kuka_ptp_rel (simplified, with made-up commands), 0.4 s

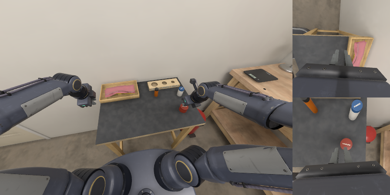R joints -15 -9 -27 124 -27 41 -6, 367 -327 114, 36 0 -93, 10 -99 4, 16. L joints -12 5 -4 109 -28 51 -70, 449 233 161, 34 0 -94, 94 1 34, 16. Torso joints 449. Base. Head -10 50. Camera 47 -14 618, 63 -11 -77, -17 -98 0

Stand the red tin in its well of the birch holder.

R: PTP_REL {A1 1.52, A2 -1.57, A3 -2.40, A4 -0.42, A5 2.05, A6 1.13, A7 -1.54}
